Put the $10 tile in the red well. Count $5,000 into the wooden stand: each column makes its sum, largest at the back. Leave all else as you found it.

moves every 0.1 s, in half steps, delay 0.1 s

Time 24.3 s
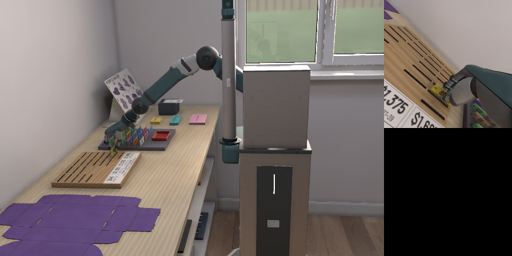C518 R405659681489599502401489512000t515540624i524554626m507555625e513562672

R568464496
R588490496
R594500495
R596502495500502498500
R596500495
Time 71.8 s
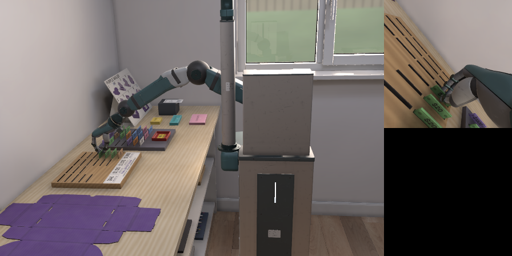C518 R391662682490599512401489508005t515536625i524557625m506556626e503575661

Rm500503499
R500500500m500501499
R500492500
R500480500t500501500
R511470490498502500500
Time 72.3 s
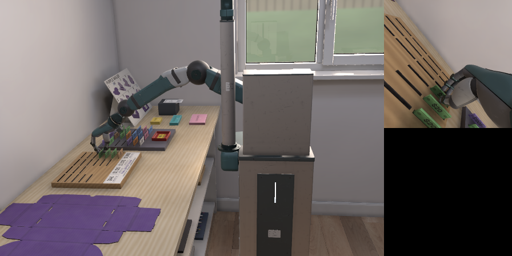C518 R391661682490599512401489508010t515534625i524559625m506560625e503575661

R531470476494504503500
R549476461493504507500m501499500
R558490454493504507500
R562498451491504507500
R564500449491504507500
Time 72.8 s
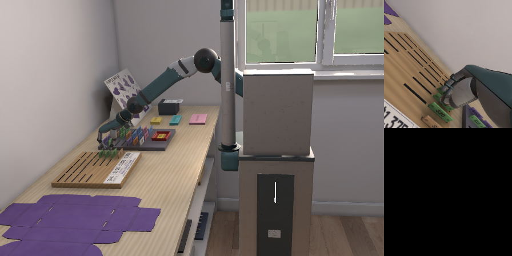C518 R402656673486599507402485512009t515535625i524559625m507559625e511563658

R549500459493502505500
R522500481496502501500
hold
R500500498
hold
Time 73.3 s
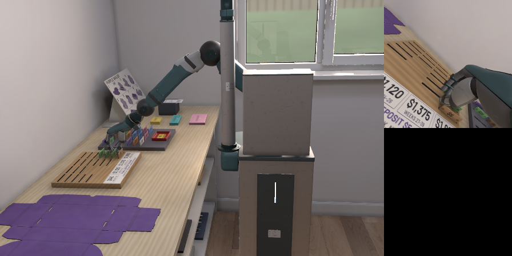C518 R410656667483598503403482515009t515535625i524559625m507559625e517555655

B502500500
B509500500
B518500500
B528500500
B538500500
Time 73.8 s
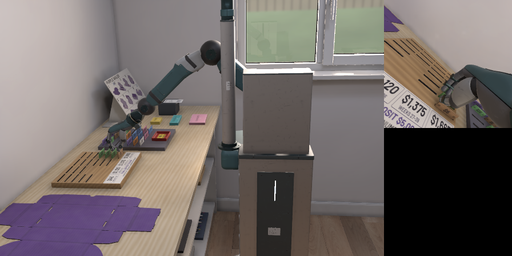C518 R411656672483598503403483514009t515535625i524559625m507559625e517555658

B546500500
R500500502 B552500500
B558500501
B562500501
B566500500
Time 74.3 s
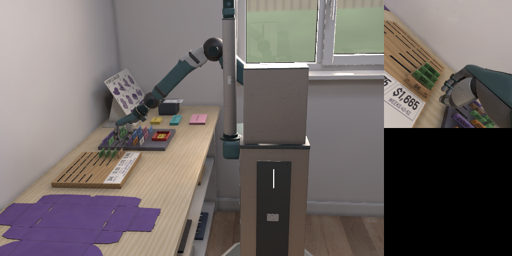C518 R414656699483598503403483514009t515535625i524559625m507559625e521555684

B568500500
B568500501
B566500501
B563500500
B559500500
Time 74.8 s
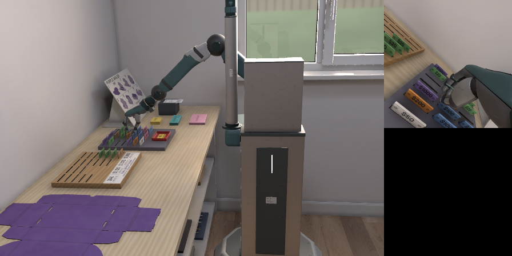C518 R419656735483598502403483514009t515535625i524559625m507559625e526555720

B554500500
B547500500
B539500500
B530500500
B520500500
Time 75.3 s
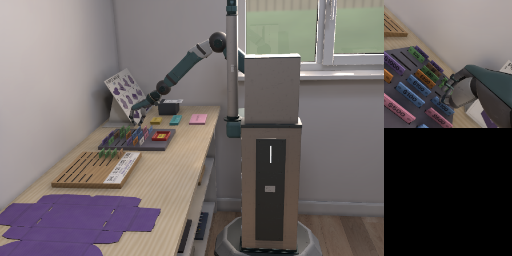C518 R422656760483598502403483514009t515535625i524559625m507559625e529555748

B511500500
hold
hold
hold
hold
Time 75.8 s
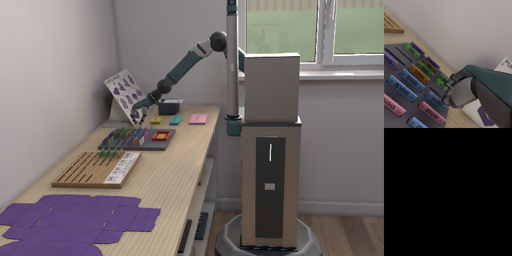C518 R423656765483598502403483514009t515535625i524559625m507559625e530555754

hold
hold
R501518504
R503536506
R501536504
R502526502
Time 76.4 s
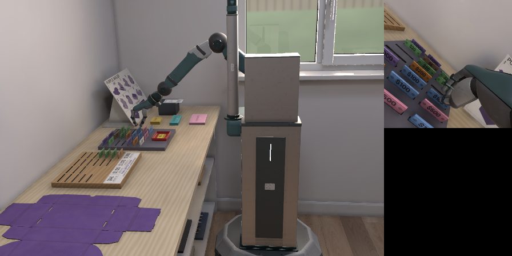C518 R423660766483598503403483514009t515535625i524559625m507559625e529557754

R502512502
R500504500
hold
Rt500507500i500495500m500495500
hold
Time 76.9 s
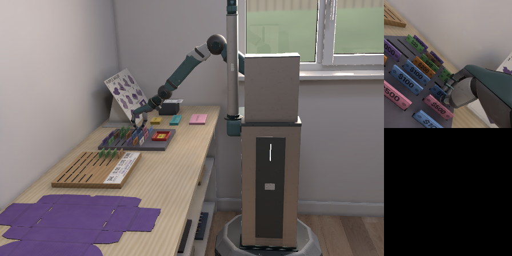C518 R423663766483598503403483514009t515535625i524559625m507559625e527559754

Rt500507499i500495500m500495500
Rt501503499m499499500
Rt501507498i499498499m499498499
Rt501509497i499497498m499497498
R500492500
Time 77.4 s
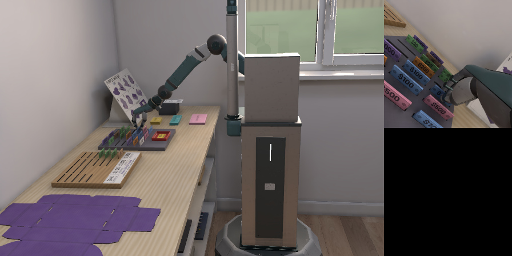C518 R423663766483598503403483514000t515540625i524555626m506555626e527559754

R500478500i499496499m500496498
R498458502
R493436507501498496500
R474442518503498494500
R450468535505500493500
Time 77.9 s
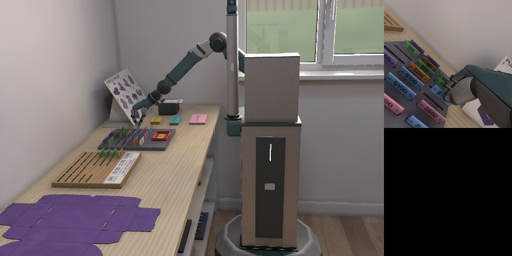C518 R423655767484599503402484514000t515541625i523555626m506555625e530555754

R434494547505500493500
R430500550505498495500
R432500552505498495500
R430500552505500495500
R447500540504498497500
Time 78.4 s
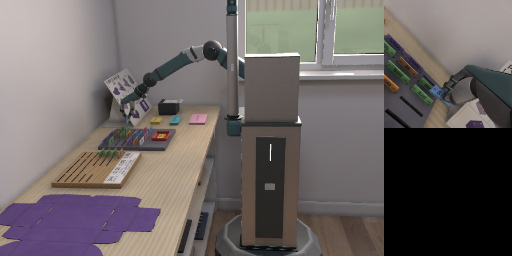C518 R406651779491599508401490512000t515541625i523555626m506555625e520568759

R476500519
hold
R500498502500500502500
hold
hold
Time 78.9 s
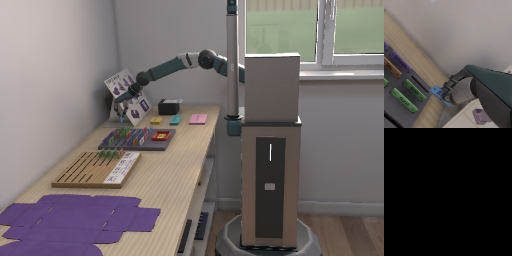C518 R399651784492599510401491511000t515541625i523555626m506555625e516577761

B498500500
B491500500
B481500500
B472500500
B463500500
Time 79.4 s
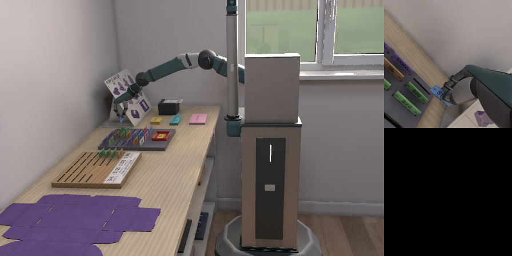C518 R399651780492599509401491512000t515541625i523555626m506555625e515577757

B455500500
B448500500
Rt500507498 B442500500
B436500500
B433500500
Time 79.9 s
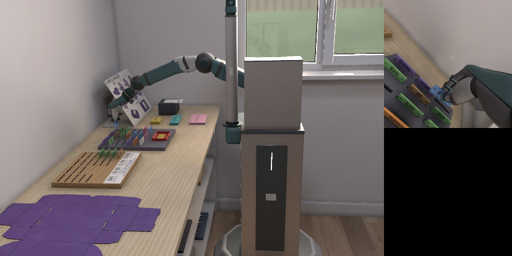C518 R395651755492599509401491511000t515541625i523555626m506555625e512577732

B432500500
B433500500
B434500500
B436500500
B440500500
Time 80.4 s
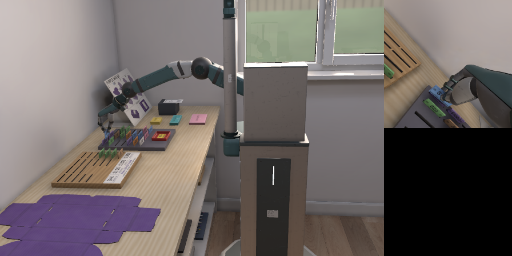C518 R390651718492599510401491511000t514540625i523554626m506555625e507577695

B446500500
B453500500
B461500500
B469500500
B478500500
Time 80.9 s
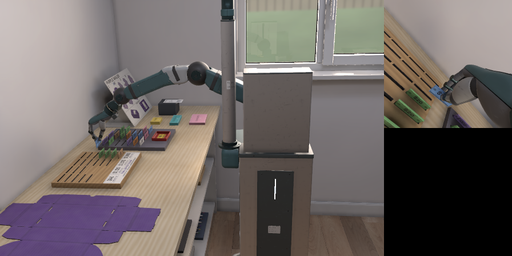C518 R386651690492599510401491511000t514540625i523554626m506555625e503577667

B488500500
hold
hold
hold
hold
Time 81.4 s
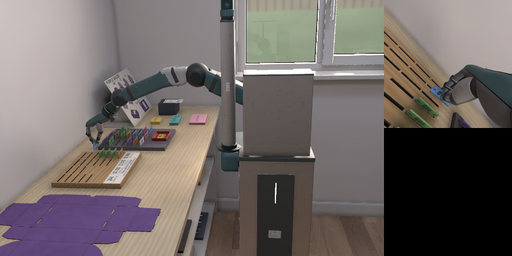C518 R386651684492599510401491512000t514540625i523554626m506555625e502577661

R501518496498502502500
R503534494497504505500
R499534496
R494526499
R492522499
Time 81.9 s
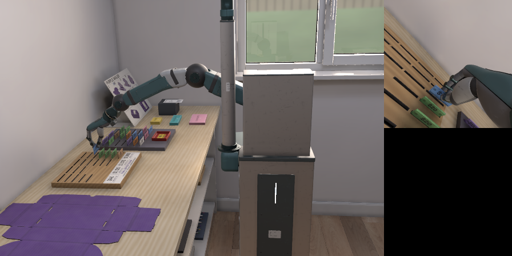C518 R386656683490599508402489513000t514540625i523554626m506555625e501578661

R492516499
R494510497
R497508496
R502510498500500500500
R502512500
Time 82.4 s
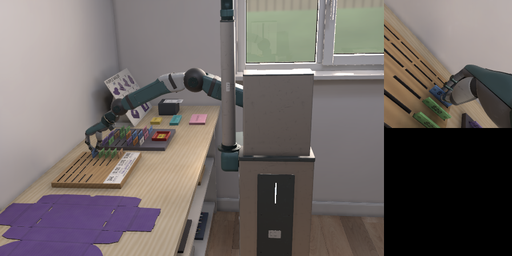C518 R384660683490599508401489513000t514540625i523554626m506555625e500582661

R502508500
hold
hold
hold
Rt500504499i500498499m500498499
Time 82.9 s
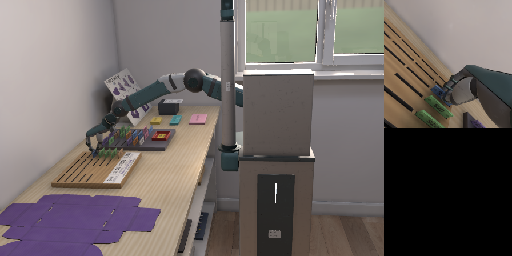C518 R384662683490599508401489513000t514540625i523554626m506555625e499583661

Rt501500500i500499500m500499500
Rt500498500i500502500m500502500
Rt500496500i500505500m500505500
Rt500496500i500505500m500505500
Rt500496500i500503500m500503500
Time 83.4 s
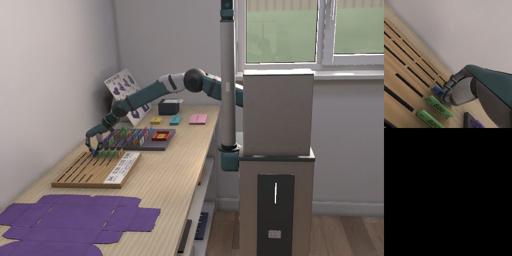C518 R384662683490599508401489513004t514538625i523556626m507557625e499583661

Rt501498500
Rm500499500
R500492500
R500480500
R515470492
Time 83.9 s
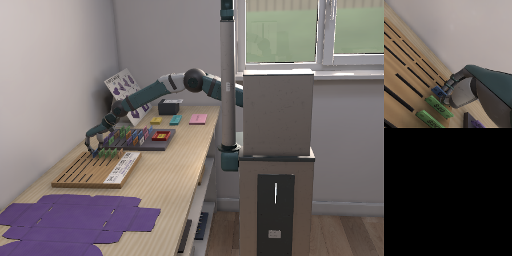C518 R384662683490599508401489513009t514535625i523559626m507559625e500583661

R539470478498500502500
R562476467497500505500
R577488459497500505500
R581498457497500505500
R581502457496500503500
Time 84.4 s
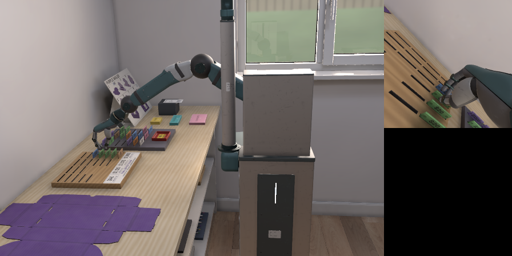C518 R396655676487599507402486514009t514535625i523559626m507559625e508566658

R581502457494500503500
R581500457494500503500
R562500465496500503500
R530500484
hold
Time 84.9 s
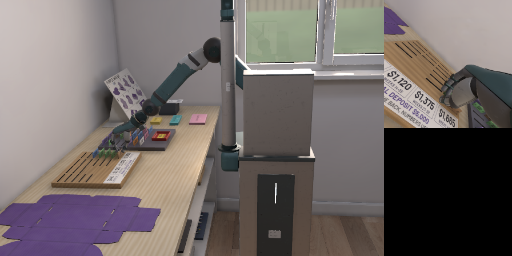C518 R417655665482598503403482514009t514535625i523559626m507559625e521552653

hold
R500500498
hold
hold
B505500500
B514500500
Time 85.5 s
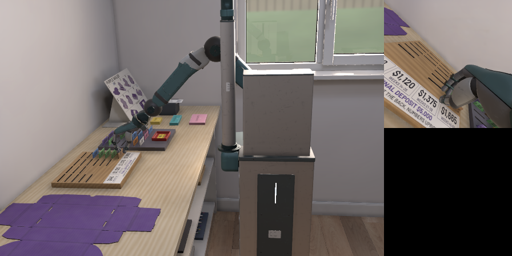C518 R418656664483598503403483514009t514535625i523559626m507559625e521551653

B523500500
B532500500
B541500500
B549500500
B555500500
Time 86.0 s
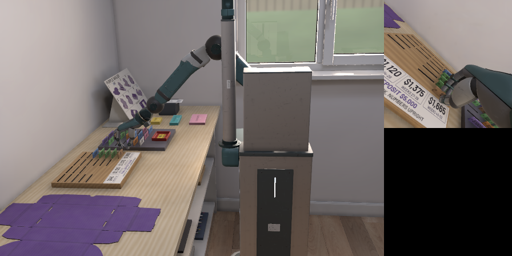C518 R419656676483598503403483514009t514535625i523559626m507559625e523551667

B560500500
B565500500
B568500500
B568500500
B567500500
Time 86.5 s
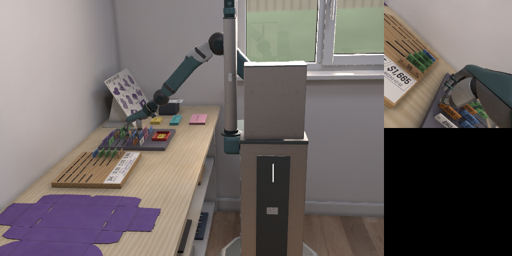C518 R423656708483598503403483514009t514535625i523559626m507559625e528551700

B565500500
B563500500
B558500500
B552500500
B546500500
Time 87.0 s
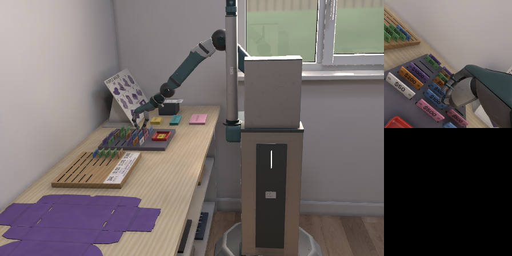C518 R429656747483598502403483514009t514535625i523559626m507559625e532551735

B538500500
B529500500
B520500500
B510500500
hold
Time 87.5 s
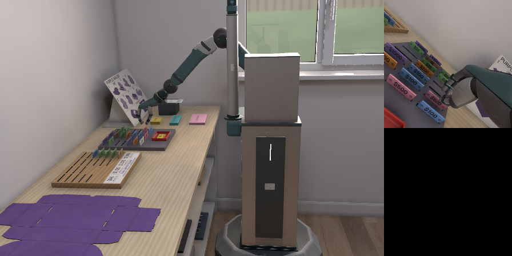C518 R431656766483598502403483514009t514535625i523559626m507559625e535551754

hold
hold
hold
hold
R500502498
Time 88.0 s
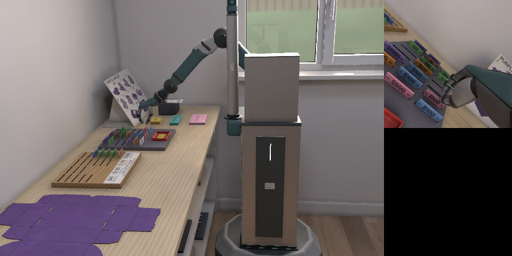C518 R431656766483598503403483514009t514535625i523559626m507559625e535551755

R499518496
R499534492498500500500
R499536492
R499526496
R500514500
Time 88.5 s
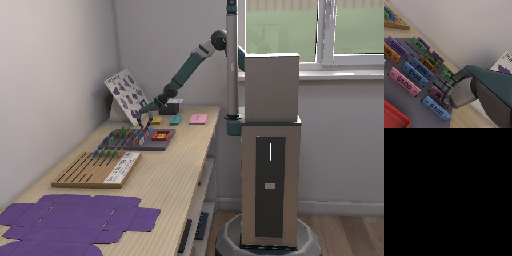C518 R431662765483599502403483515009t514535625i523559626m507559625e532554755

hold
hold
Rt501507500i500495500m500495500
hold
Rt500507500i500494500m500494500
Rt500504499i500498500m500499500
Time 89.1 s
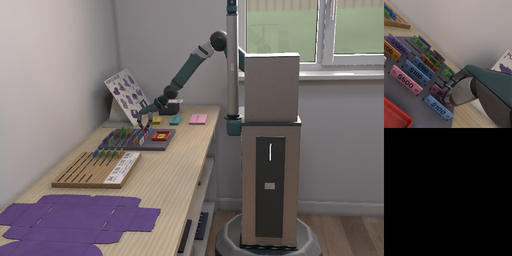C518 R431663765483598502403483515002t515539625i524556626m507555626e531555755

Rt501508497i500498498m500498498
Rt501509496i499497498m499497497
R500498500t501509497i499496499m499495498
R500486500i499496499
R500470500
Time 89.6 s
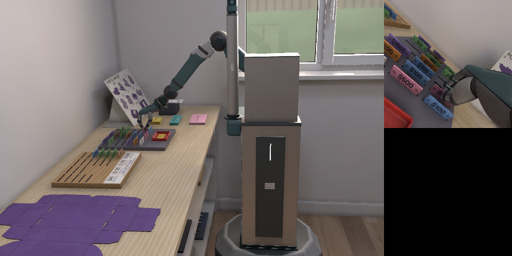C518 R431663765483598502403483515000t515541625i524555626m506555625e531555755

R493446505502498498500
R477432511503498495500
R451452527503500495500
R429482540503500495500
R418500548505500495500
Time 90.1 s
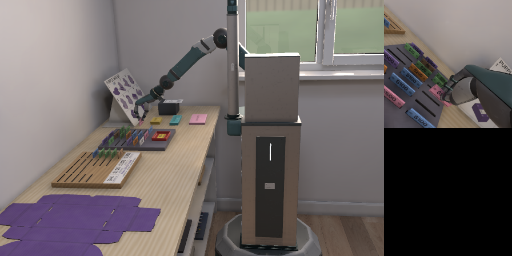C518 R425651768485599503402485513000t515540625i524554625m506554626e533553755

R418500548505498495500
R418498548506498497500
R418500548504500497500
R422502547504500497500
R425500542504498497500
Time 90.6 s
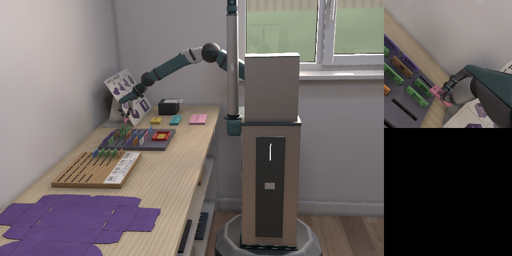C518 R403650781491599508401490512000t515540625i524554625m506554626e518572761

R449500529
hold
R497496505
R500496502500500502500
hold
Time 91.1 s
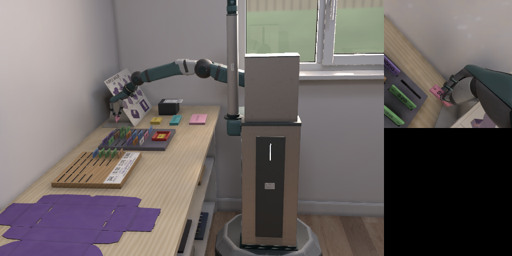C518 R392650787492599509401491511000t515540625i524554625m506554626e511589764

B497500500
B490500500
B480500500
B470500500
B462500500
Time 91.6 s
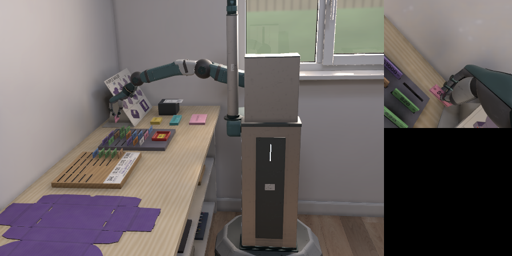C518 R392651783492599509401491512000t515540625i524554625m506554626e511589760

B454500500
B447500500
B442500500
B437500500
B434500499
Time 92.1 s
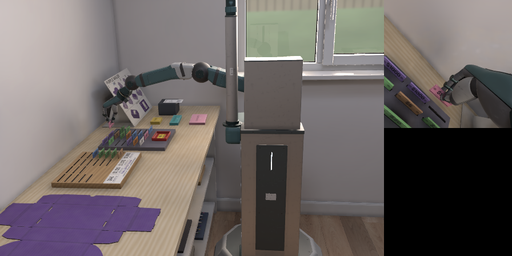C518 R388650757492599509401491512000t515540625i524554625m506554626e507589734

B432500499
B432500500
R500500500 B434500500
B436500500
B439500500
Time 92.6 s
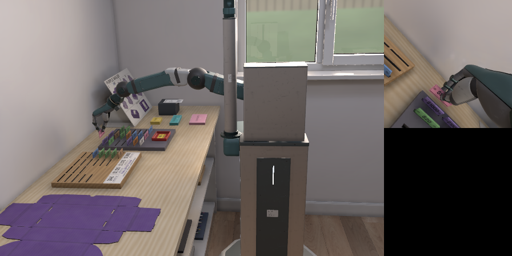C518 R383650721492599510401491512000t515540625i524554625m506554626e502589697

B444500500
B451500500
B458500500
B466500500
B475500500
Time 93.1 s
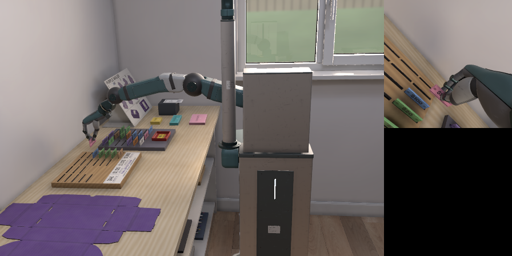C518 R379651692492599510401491512000t515540625i524554625m506554626e498589668

B485500500
hold
hold
hold
hold
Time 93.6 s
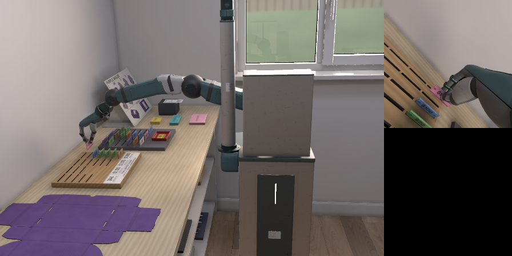C518 R378651685492599509401491512000t515540625i524554625m506554626e497589661

hold
hold
R504518497504496501500
R505534495506494503500
R501534496505496503500
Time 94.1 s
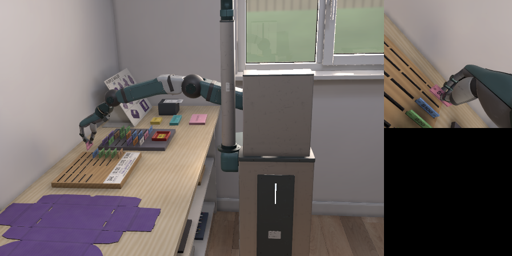C518 R378652684491599511401490510000t515540625i524554625m506554626e497588661

R494526499
R492520499
R492516499
R494510497
R497510496
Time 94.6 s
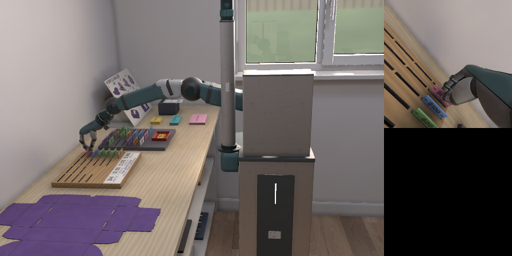C518 R377659684490599512401489508000t515540625i524554625m506554626e496592661

R500512498500500500500
R502512500
R502508500
hold
hold
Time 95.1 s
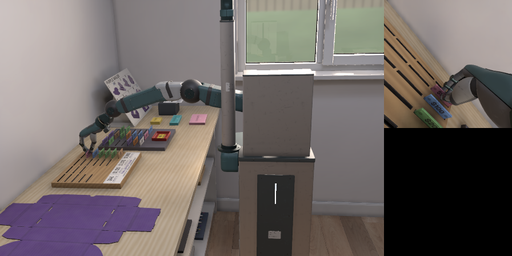C518 R377662684490599512401489508000t515540625i524554625m506554626e496594661

hold
Rt500504499i500498499m500498499
Rt501500500i500499500m500499500
Rt500498500i500502500m500502500
Rt500496500i500505500m500505500
